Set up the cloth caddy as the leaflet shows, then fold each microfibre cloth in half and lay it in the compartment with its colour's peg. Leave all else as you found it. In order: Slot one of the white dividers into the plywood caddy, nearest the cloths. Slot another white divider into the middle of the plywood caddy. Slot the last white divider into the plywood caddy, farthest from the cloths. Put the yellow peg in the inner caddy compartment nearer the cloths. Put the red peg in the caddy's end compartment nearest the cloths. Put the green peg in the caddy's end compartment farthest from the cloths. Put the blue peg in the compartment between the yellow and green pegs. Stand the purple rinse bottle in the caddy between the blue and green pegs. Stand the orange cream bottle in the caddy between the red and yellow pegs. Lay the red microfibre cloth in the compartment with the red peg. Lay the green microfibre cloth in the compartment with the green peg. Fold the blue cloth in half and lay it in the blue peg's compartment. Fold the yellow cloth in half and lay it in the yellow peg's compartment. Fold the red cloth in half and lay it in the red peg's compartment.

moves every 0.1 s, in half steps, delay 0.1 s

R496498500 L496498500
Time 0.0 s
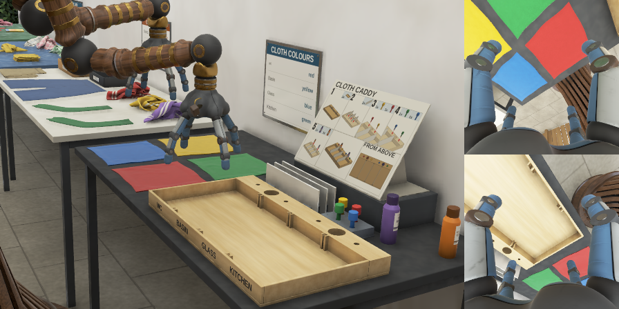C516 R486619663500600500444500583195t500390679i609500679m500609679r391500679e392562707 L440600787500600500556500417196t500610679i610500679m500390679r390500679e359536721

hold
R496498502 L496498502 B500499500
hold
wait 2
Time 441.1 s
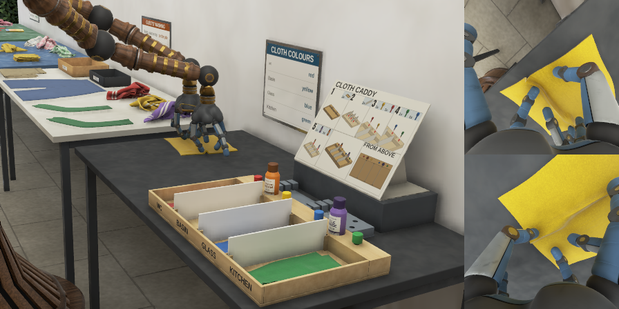C516 R481666841501600501583499556046t500479680i641500660m500545679r361500661e385567810 L461666885500600500583500556045t500544679i640500661m500480679r361500661e367550895

Rt500509498
hold
hold
hold
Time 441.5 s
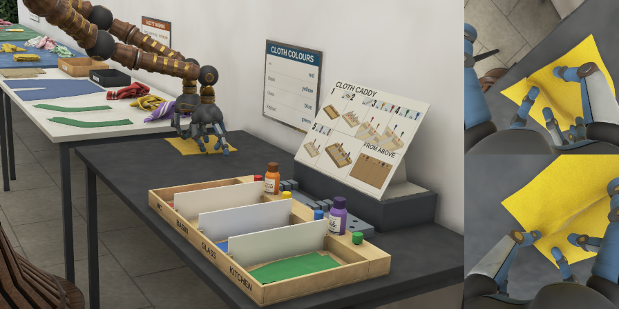C516 R481666841501600501583499556039t500486680i641500660m500545679r361500661e385567810 L461666885500600500583500556045t500544679i640500661m500480679r361500661e367550895

hold
hold
Lm500507499
hold
Lm500507499
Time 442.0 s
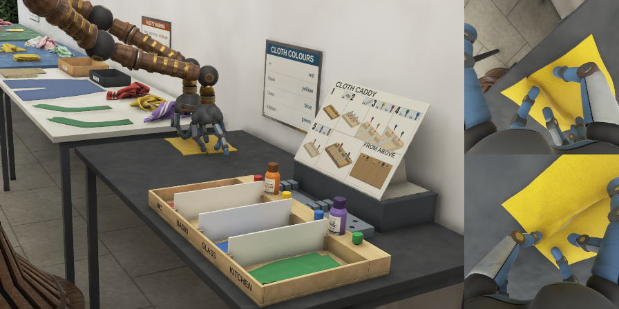C516 R482666841501600501583499556036t500489679i641500660m500545679r361500661e384567810 L461666885500600500583500556042t500544679i640500661m500483679r361500661e367550895

Lm500507499
Lm500505500
Lm500503501
hold
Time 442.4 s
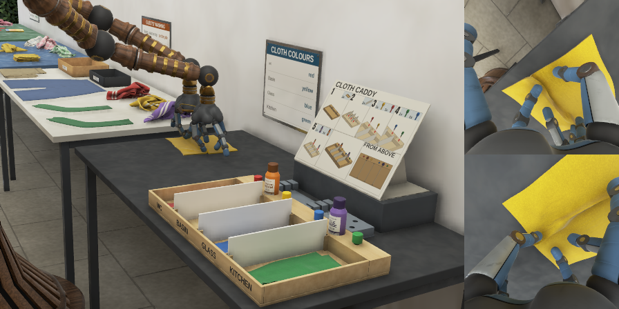C516 R482666841501600501583499556036t500489679i641500660m500545679r361500661e384567810 L461666885500600500583500556035t500544679i640500661m500490679r361500661e367550895

hold
hold
R500502498500500500500 L500498498500500502500
R500500498498500502500 L500498498498500502500
hold
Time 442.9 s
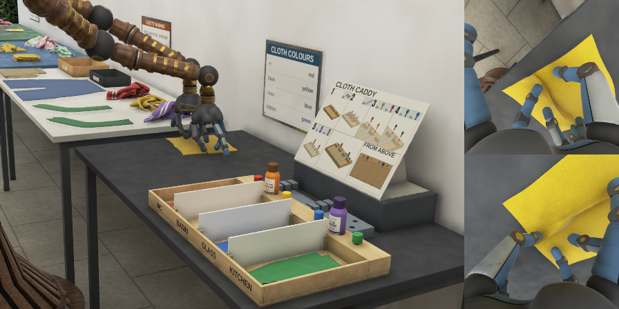C516 R481666841501600501583499556036t500489679i641500660m500545679r361500661e385567810 L461666885500600500583500556035t500544679i640500661m500490679r361500661e368550894

hold
R500500498
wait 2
Lt500488500
hold
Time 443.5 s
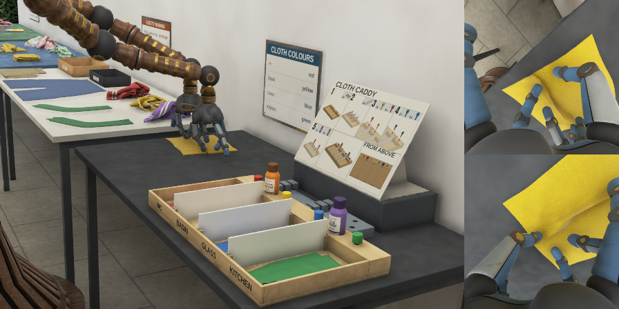C516 R482666841500600500583500556036t500489679i641500660m500545679r361500661e386566810 L461666885499600499583501556035t500544679i640500661m500490679r361500661e368550894

hold
hold
hold
hold
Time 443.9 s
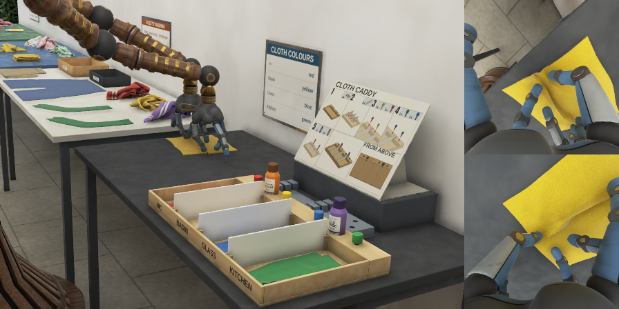C516 R482666841500600500583500556036t500489679i641500660m500545679r361500661e386566810 L461666885499600499583501556023t500533679i640500661m500490679r361500661e368550894

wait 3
Rm500494501
hold
hold
Rm500493500
Rm500492499
Rm500492499
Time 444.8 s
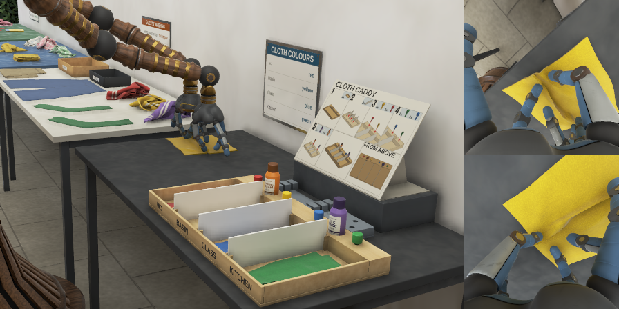C516 R482666841500600500583500556031t500490679i641500660m500541680r361500661e385566810 L461666885499600499583501556023t500533679i640500661m500490679r361500661e368550894

Rm500493499
hold
hold
hold
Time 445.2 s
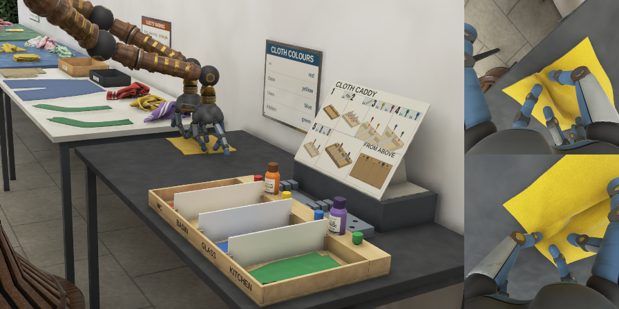C516 R482666841501600500583499556026t500490679i641500660m500536680r361500661e385566810 L461666885499600499583501556023t500532679i640500661m500490679r361500661e368550894

Lm500493501
hold
Lm500493501
Lm500493501
Lm500493501
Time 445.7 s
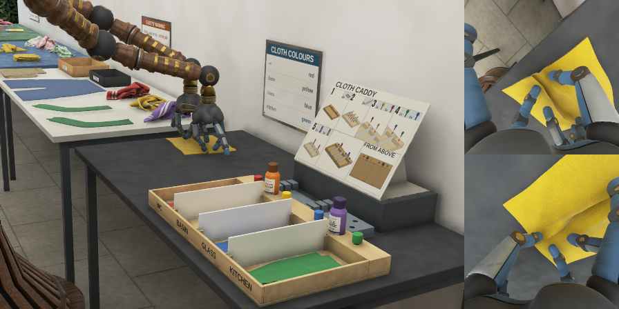C516 R482666841501600500583499556026t500490679i641500660m500536680r361500661e385566810 L461666885499600499583501556028t500532679i640500661m500485680r361500661e368550894

Lm500493500
hold
Lm500498499
hold
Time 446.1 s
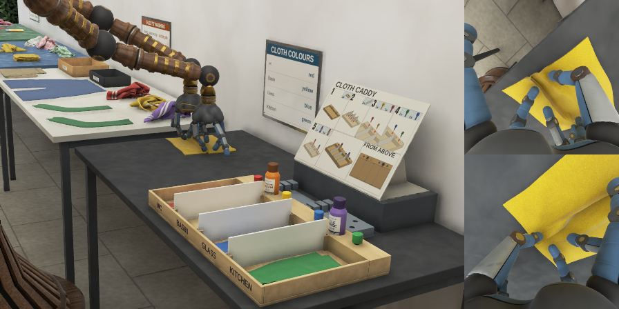C516 R482666841501600500583499556026t500490679i641500660m500536680r361500661e385566810 L461666885499600499583501556035t500532679i640500661m500478680r361500661e368550894

hold
hold
hold
R491496493 L493494495
R487492491 L491490495
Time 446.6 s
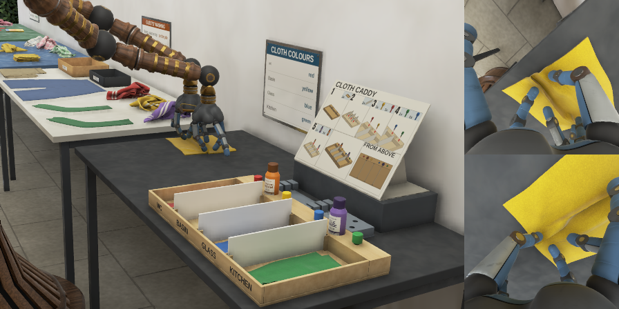C516 R482666841500600500583499556025t500490679i641500660m500535680r361500661e385566810 L461666885499600499583501556035t500532679i640500661m500478679r361500661e368550894

R487488493 L489486495
R487486493 L489488493
L493492495
hold
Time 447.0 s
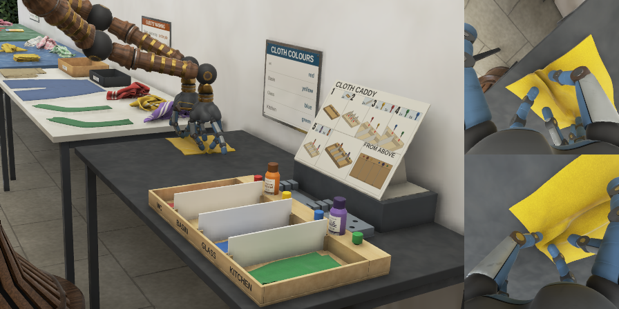C516 R479664840500600500583500556023t500490679i641500660m500533679r361500661e382567811 L459665884499600499583501556035t500532679i640500661m500478679r361500661e366549897

hold
hold
Rm500497499
hold
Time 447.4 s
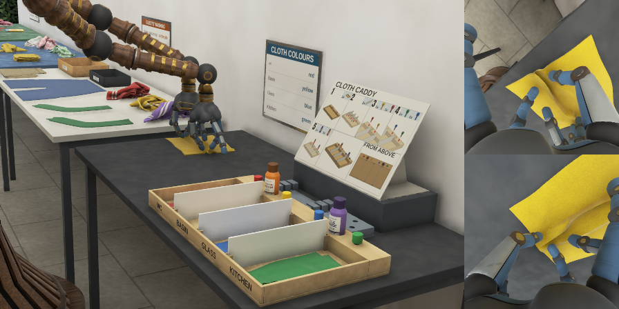C516 R479665840500600500583500556023t500490679i641500660m500533679r361500661e382567811 L459664884499600499583501556035t500532679i640500661m500478679r361500661e366549897

hold
Rm500498500
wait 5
Lt500495500m500507500
hold
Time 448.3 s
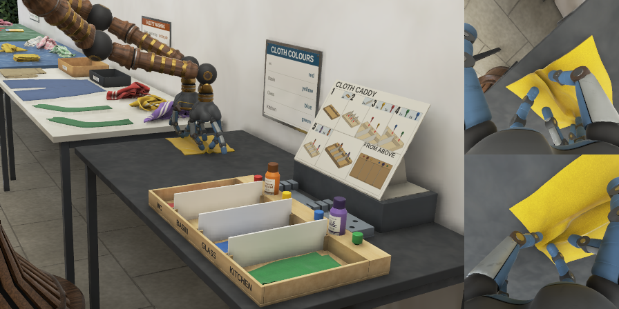C516 R479664840500600500583500556020t500490679i641500660m500530679r361500661e382567811 L459664884499600499583501556035t500532679i640500661m500478679r361500661e366549897

Lm500507500
Lm500506500
Lm500504500
hold
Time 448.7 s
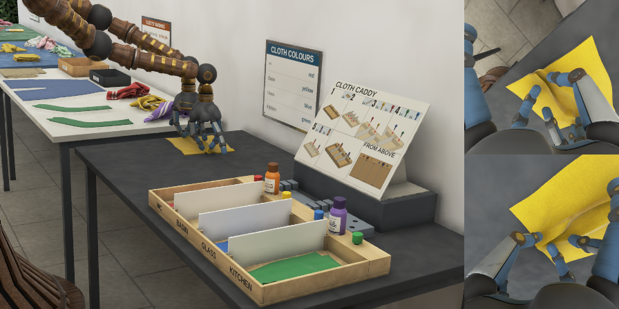C516 R479664840500600500583500556020t500490679i641500660m500530679r361500661e382567811 L459664884499600499583501556022t500528679i640500661m500486680r361500661e366549897

hold
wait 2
R498502496 L498500498
R498504496 L498504498500500502500
R500506496498500502500 L498504496498500502500
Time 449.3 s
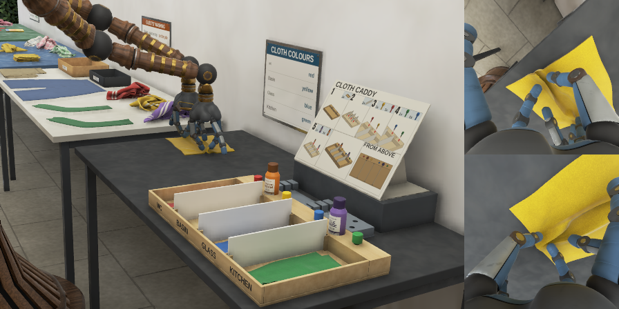C516 R479665840500600500583500556020t500490679i641500660m500530679r361500661e382567811 L459665884499600499583501556020t500528679i640500661m500488679r361500661e366549897

R500506498 L498504496
R500504498 L498506496500500502500
R498504498500500502500 L498504496500500502500
L498500496
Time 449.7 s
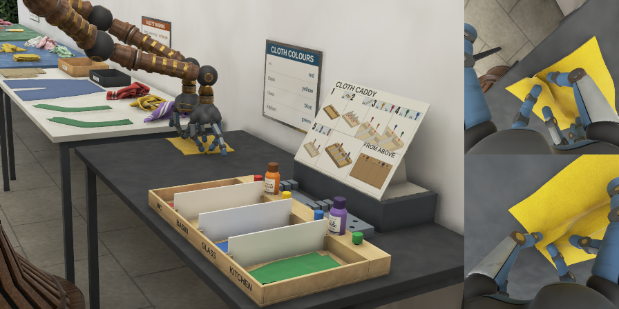C516 R479666840499600499583502556020t500490679i641500660m500530679r361500661e383567810 L459666885498600498583503556020t500528679i640500661m500488679r361500661e367551896

hold
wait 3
Lt500490500
L498500496
hold
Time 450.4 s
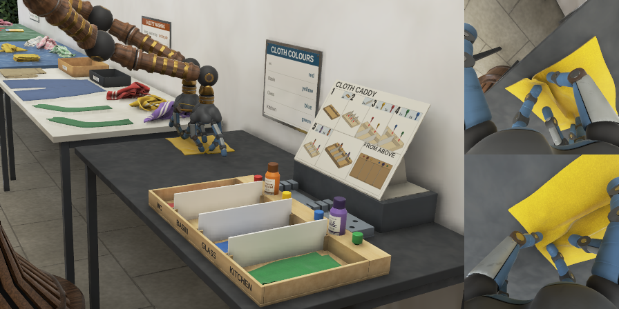C516 R479666840498600499583502556020t500490679i641500660m500529679r361500661e384567810 L459666884497600498583503556020t500527679i640500661m500488679r361500661e367551895

hold
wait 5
Rm500494500
hold
hold
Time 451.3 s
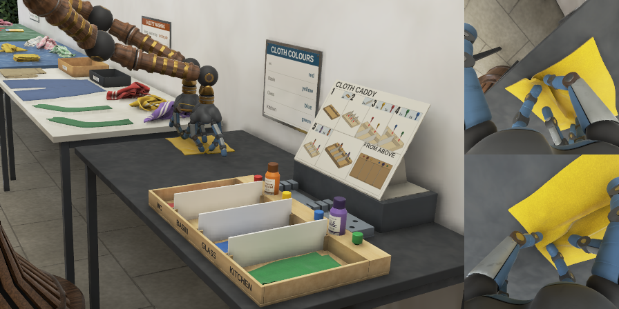C516 R479666840498600499583502556019t500490679i641500660m500529679r361500661e384567810 L459666884497600498583503556012t500519679i640500661m500488679r361500661e367551895

Rm500494500
Rm500494500
hold
Rm500494499
Rm501493499
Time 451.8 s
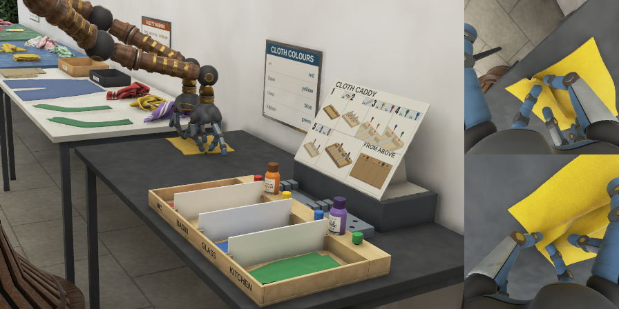C516 R480666840499600499583501556015t500490679i641500660m499525680r361500661e384567810 L459666884497600498583503556011t500519679i640500661m500488679r361500661e367551895

Rm501493498
hold
hold
Rm500496499
hold
